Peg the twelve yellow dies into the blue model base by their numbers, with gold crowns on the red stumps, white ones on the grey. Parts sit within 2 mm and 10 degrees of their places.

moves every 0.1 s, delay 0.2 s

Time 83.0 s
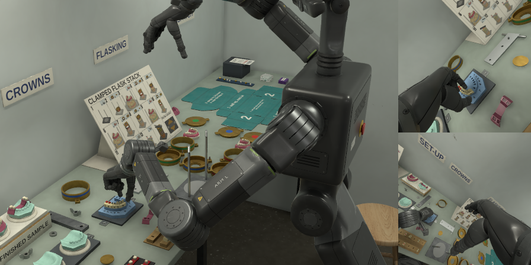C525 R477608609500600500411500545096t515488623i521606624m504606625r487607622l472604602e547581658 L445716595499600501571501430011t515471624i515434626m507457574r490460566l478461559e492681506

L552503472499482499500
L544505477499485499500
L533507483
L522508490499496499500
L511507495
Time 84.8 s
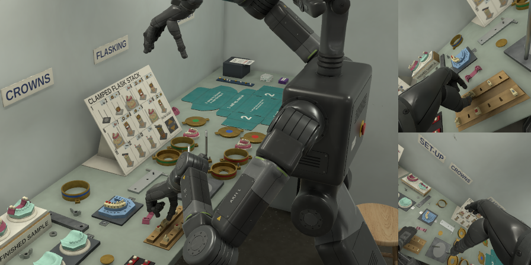C525 R477608609500600500411500545096t515488623i521606624m504606625r487607622l472604602e547581658 L474724579500600500589500454011t515471624i515434626m507457574r490460566l478461559e507687490

hold
hold
hold
Lt500498501i500504500
Lt500496500i500506500
Lt500496500i500506500
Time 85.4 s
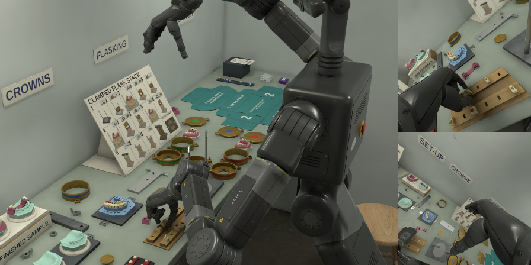C525 R477608609500600500411500545096t515488623i521606624m504606625r487607622l472604602e547581658 L474728579500600500589500454011t515471624i515434626m507457574r490460566l478461559e509688490

Lt500495500i501506500
Lt500496500i501506500
Lt500498499i501504498
Lt500493498i501508497m500500498r500500498l501500499
Lt501489496i502512495m500500497r500500497l501500497
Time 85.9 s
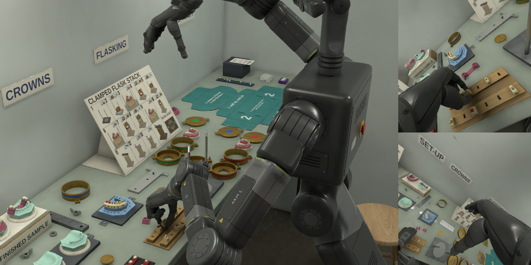C525 R477608609500600500411500545096t515488623i521606624m504606625r487607622l472604602e547581658 L474728579500600500589500454004t515468625i516440626m507457574r490460566l478461559e508688490

Lt501488496
Lt501488496m500500497r500500497
Lm500500497r500500497l500500498
Lm500500497l500500498
L501498501m500500497r500500497l500499498
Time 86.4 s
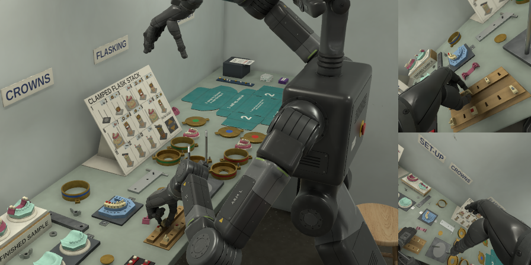C525 R477608609500600500411500545096t515488623i521606624m504606625r487607622l472604602e546581658 L474728579500600500589500454003t515467624i516442625m507456571r490460563l479461556e508688490

L501495501
L501490501m500500497r500499497l500499498
L500481502e492494501
L496473504500498501500t502489497m500500497l500499498e488494507
L483468514499492501500m500500497r499499498l500499498e481499525
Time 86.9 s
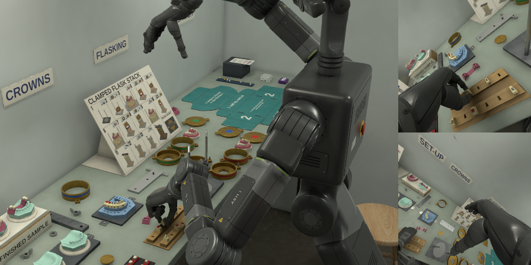C525 R477608609500600500411500545096t515488623i521606624m504606625r487607622l472604602e547581658 L474727579500600500589500454003t515467624i516442625m507456567r491460559l479459554e508688490

L469470524498487501500
L455478534497482501500
L449487538496480501500m500499499r500498499
L448494540496480501500
L453498535497482501500
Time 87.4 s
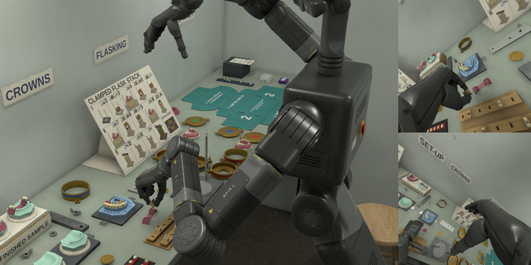C525 R477608609500600501411500545096t515488623i521606624m504606625r487607622l472604602e547581658 L463714587499600498595500468003t515467624i516442625m507456563r490458556l478458551e499688505

L466507525498488501500
L480514515
L492516506e500500506
L498510501
L500504499
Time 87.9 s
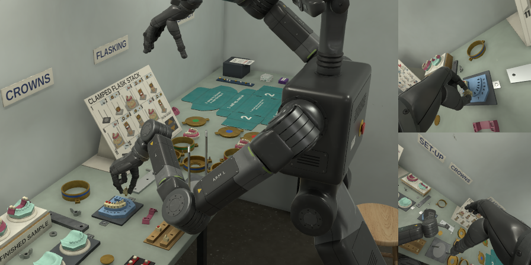C525 R477608609500600500411500545096t515488623i521606624m504606625r487607622l472604602e546581658 L443716602500600493600499492003t516467624i516442625m507455563r490457556l478458551e493686530

hold
hold
hold
hold
hold
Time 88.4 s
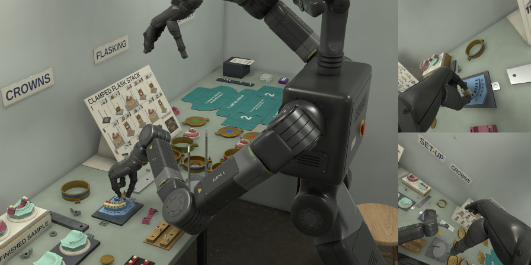C525 R477608609500600500411500545096t515488623i521606624m504606625r487607622l472604602e546581658 L442719602499600493600500492003t516467624i516442625m507455563r490457556l478458551e493686530

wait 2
L501501500499498501500
L501502500499497501500
L502503500
L501503500
L501504500
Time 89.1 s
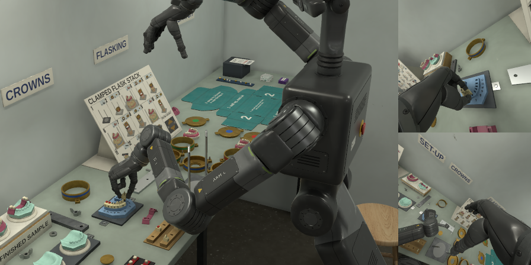C525 R477608609500600500411500545096t515488623i521606624m504606625r487607622l472604602e546581658 L442720602499600492600501494003t516467624i516442625m507455563r490457556l478458551e493686530

L501504500
L502504500
L501504500501500500500
hold
L501500500501500500500
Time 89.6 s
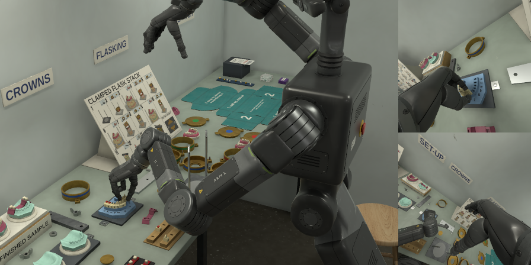C525 R477608609500600500411500545096t515488623i521606624m504606625r487607622l472604602e546581658 L442722602499600492600501494003t516467624i516442625m507455563r490457556l478458551e494687530

hold
hold
L501501499502500499500
L501502498504500499500
L501503498505500499500
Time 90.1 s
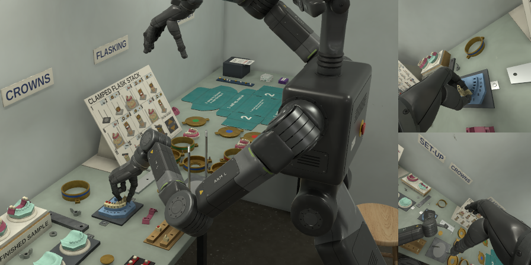C525 R477608609500600500411500545096t515488623i521606624m504606625r487607622l472604602e546581658 L442723602499600494600501494003t515467624i516442625m507455563r490457556l478458551e494688530

L501502500
hold
hold
hold
Lt502491498i501508498
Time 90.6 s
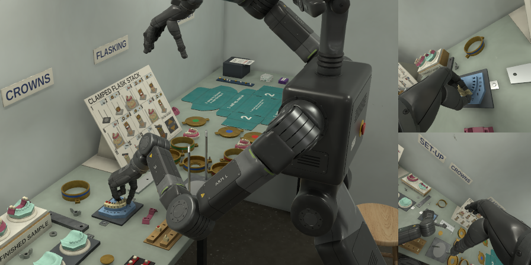C525 R477608609500600500411500545096t515488623i521606624m504606625r487607622l472604602e546581658 L442724601500600499600500494003t516467624i516442625m507455563r490457556l478458551e495689527

Lt500497499i500503499
Lt500501500i500499500
Lt500501500i500499500
Lt500502500i500498500
Lt500502500i500498500
Lt500504500i500496500
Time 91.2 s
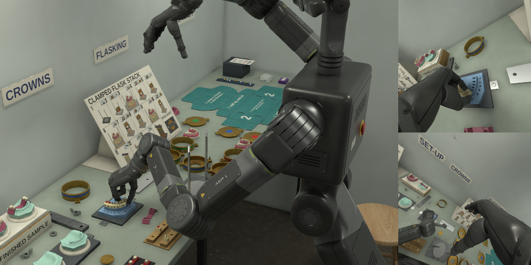C525 R477608609500600500411500545096t515488623i521606624m504606625r487607622l472604602e546581658 L442724601500600499600500494006t515469624i516440626m507455563r490457556l478458551e495689528

Lt500502500i500496500m500500502r500501502l500501501
Li499497500m500501505r500502504l500501504
Lm500503506r500503505l500501503
Lm500501507r500501506l501501505
Ll500500503
Lm499499504r500500504l500500503
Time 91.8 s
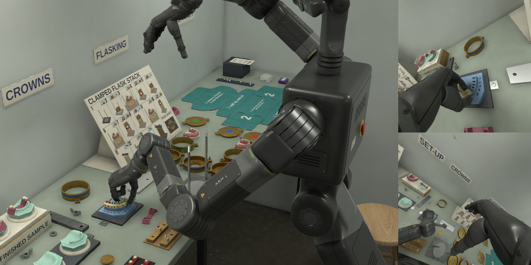C525 R477608609500600500411500545096t515488623i521606624m504606625r487607622l472604602e546581658 L442724601500600499600500494011t515472624i515435626m507457567r490459559l478459554e495689528

Ll500500502
L501498500m500500502r500500502
L501493500m500500502r500500502
L502487499l501500501
L504481497
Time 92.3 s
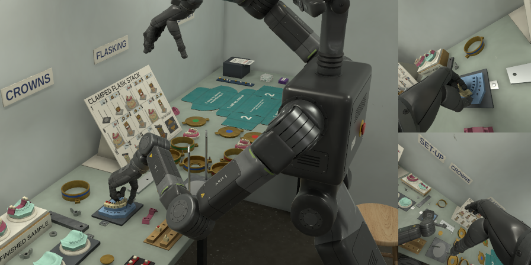C525 R477608609500600500411500545096t515488623i521606624m504606625r487607622l472604602e546581658 L442724601500600499600499494011t515472624i515435626m506457573r490459565l478460558e495689528

L507478493500501500500l500501501
L516482482500504500500l500501501
L526489470500508500500e505500460
L536498458500512500500e512500441
L541499452501516501500
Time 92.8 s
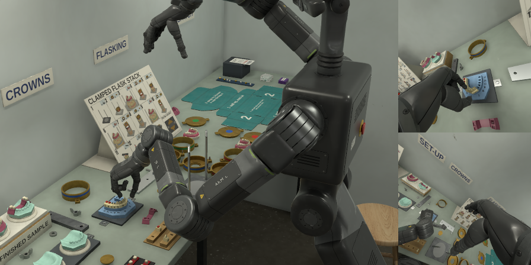C525 R477608609500600500411500545096t515488623i521606624m504606625r487607622l472604602e546581658 L446716597500600499600500491011t515472624i515435626m506457574r490460566l478461560e494688524

L544501449501518500500
L544501450501519500500
L541502452500517499500
L537503457500514499500
L530505466500509499500
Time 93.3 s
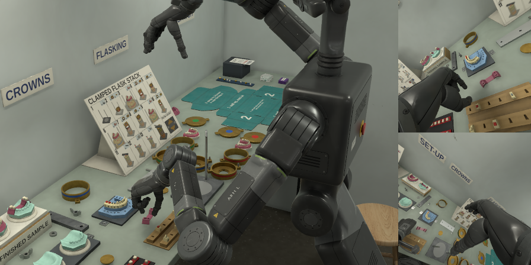C525 R477608609500600500411500545096t515488623i521606624m504606625r487607622l472604602e546581658 L465716573499600500593501464011t515472624i515435626m506457574r490460566l479461560e503684491

L523507476500505500500
L513507487500502500500
L505505495
L501503500
hold
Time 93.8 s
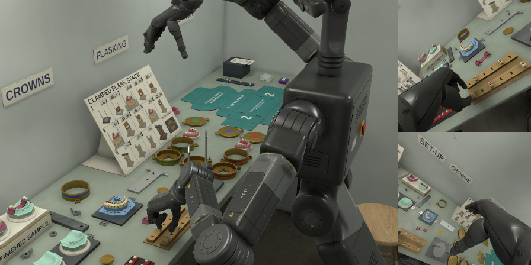C525 R477608609500600500411500545096t515488623i521606624m504606625r487607622l472604602e547581658 L477719560499600501589501453011t515472624i515435626m506457574r490460566l479461560e513672470

hold
hold
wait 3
L500504501e499498500
L500510500
L500516500499499500500
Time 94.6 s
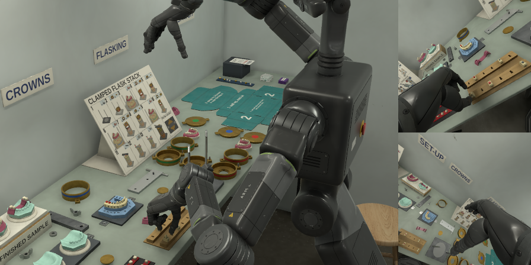C525 R477608609500600501411500545096t515488623i521606624m504606625r487607622l472604602e547581658 L477720560500600501589500454011t515472624i515435626m506457574r490460566l479461560e513672470

L501518501
L501515501
L501509501
hold
L501500501
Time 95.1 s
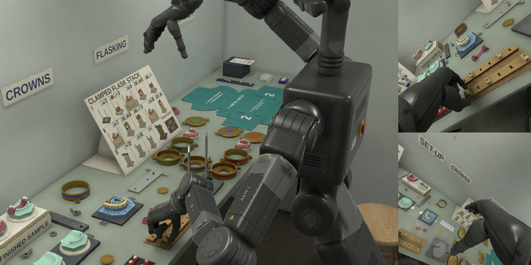C525 R477608609500600501411500545096t515488623i521606624m504606625r487607622l472604602e547581658 L476728560500600500589500454011t515472624i515435626m506457574r490460566l479461560e514674471

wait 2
Lt500495500i501506500
hold
Li501506500
Lt499496500i500504500
Lt500499500i500503499
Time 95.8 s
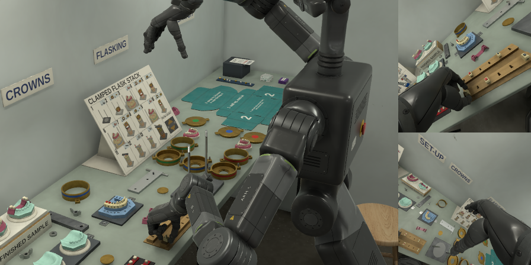C525 R477608609500600500411500545096t515488623i521606624m504606625r487607622l472604602e547581658 L476728560500600500589500454005t515469624i516439626m506457574r490460566l479461560e514674471

Lt501495498i501507497m500500499r500500499l500500499
Lt501490497i502511496m500500497r500500497l501500497
Lt501488496i502511496
Lm500500497r500500497
Lm500500497r500500497l501500497
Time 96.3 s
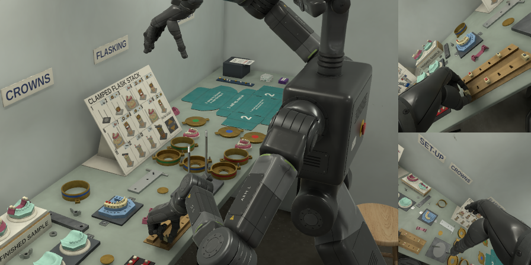C525 R477608609500600500411500545096t515488623i521606624m504606625r487607622l472604602e547581658 L476728560500600500589500454003t515467624i516442625m506457573r490460565l479461559e514674471

Lm500500497r500500497
Lm500500497r500500497
L501497500m500500497r500500497l500500498
L501493500
L500485502m500500497r500499497l500499498
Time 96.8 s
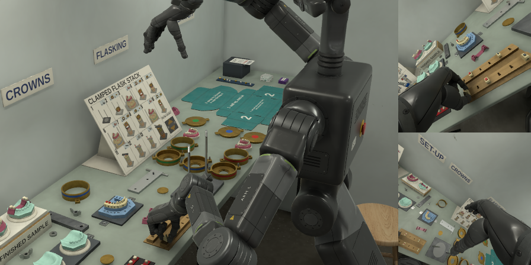C525 R477608609500600501411500545096t515488623i521606624m504606625r487607622l472604602e547581658 L476728560500600500589500454002t515467624i516442625m506456568r490460561l480461555e514674471

L498475504500499500500
L490469514499493500500
L478469529499483500500m500499498r499499499l500499499
L467476545498474500500
L460486554497468501500
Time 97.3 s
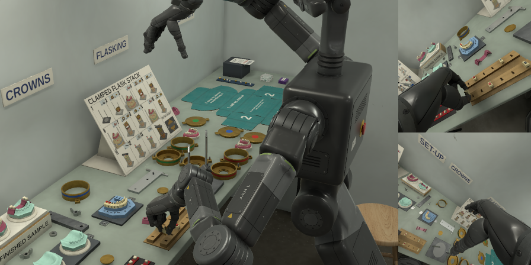C525 R477607609500600501411500545096t515488623i521606624m504606625r487607622l472604602e547581658 L475720561500600499590500457002t515466624i516442625m506456565r491459557l479460552e512674473

L457492559497464501500t502490497r500499499l500499499e468526603
L456495560497462500500
L458495557497465500500
L460497554497470500500
L468503544498478501500
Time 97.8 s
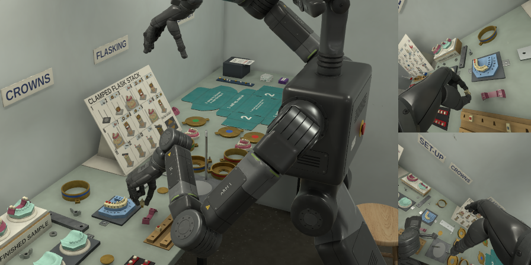C525 R477608609500600500411500545096t515488623i521606624m504606625r487607622l472604602e547581658 L456713586501600496600499509003t516467624i516442625m506455563r490458556l478458551e498690517

L479513529499488501500
L489517515500495501500
L495514505
L499507500
L501503499500500501500
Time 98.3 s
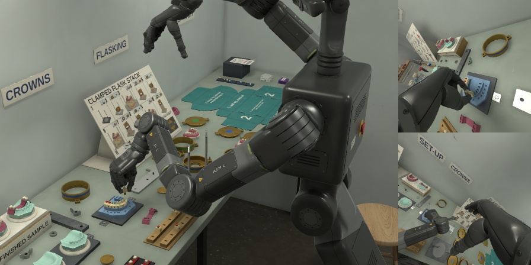C525 R477608610500600500411500545096t515488623i521606624m504606625r487607622l472604602e547581658 L442717605504600494592499540003t516467624i516442625m506455563r490458556l478458551e494685547

hold
hold
hold
hold
hold
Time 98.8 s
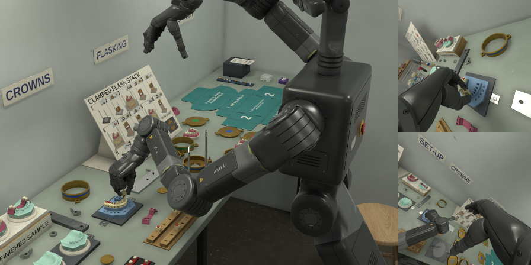C525 R477608609500600500411500545096t515488623i521606624m504606625r487607622l472604602e547581658 L442719605503600494592500540003t516467624i516442625m506455563r490458556l478458551e495685547

hold
hold
hold
L501499499
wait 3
L501500500499499500500
L501502500498498501500
L501503500
L501504500
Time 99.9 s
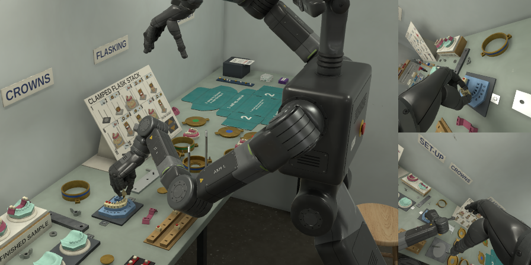C525 R477608609500600500411500545096t515488623i521606624m504606625r487607622l472604602e546581658 L442719605503600494591500541003t516467624i516442625m506455563r490458556l478458551e495686547

L502504500
L502504500
L502504500
L501504499501500501500
hold
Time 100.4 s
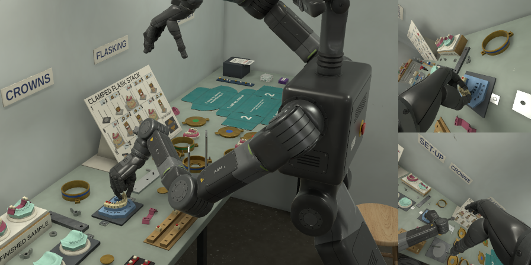C525 R477608609500600500411500545096t515488623i521606624m504606625r487607622l472604602e547581658 L442721604502600492591501542003t516467624i516442625m506455563r490458556l478458551e496686547

hold
hold
L501501499503500501500
L502502499505500502500
L502503498
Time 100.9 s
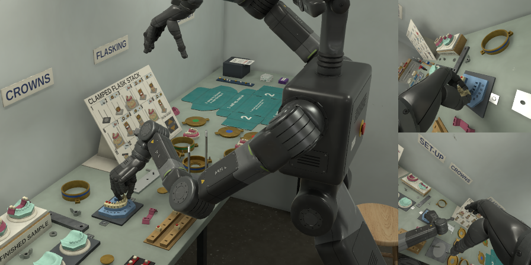C525 R477608609500600500411500545096t515488623i521606624m504606625r487607622l472604602e547581658 L442723604502600493591502542003t516467624i516442625m506455563r490458556l478458551e496687547

L501502499502500501500
L501502499
hold
hold
hold
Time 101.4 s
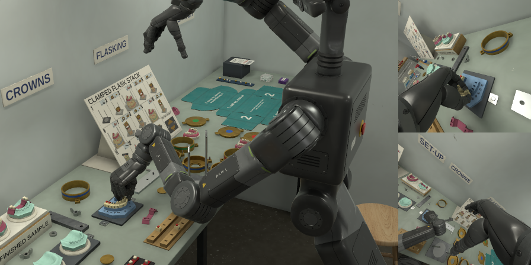C525 R477608609500600500411500545096t515488623i521606624m504606625r487607622l472604602e546581658 L442724604500600498591501542003t516467624i516442625m506455563r490458556l478458551e497689544

Lt501492498i501507498
Lt500497499i500503499
Lt500501500i500499500
Lt500501500i500499500
Lt500502500i500498500
Lt500502500i500498500
Lt500503500i500497500
Li500497500m500500501
